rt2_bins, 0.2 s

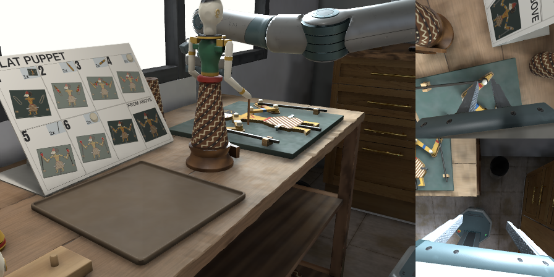R 416 -112 286, 0 0 -100, 0 -100 0, 128. L 719 535 66, 0 0 -100, 100 7 0, 36. Base. Camera -34 1409 365, 62 -72 -31, -76 -65 0

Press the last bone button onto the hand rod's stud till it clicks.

0 128 128 128 128 128 128 0 118 128 160 128 128 128 183 128 128 128
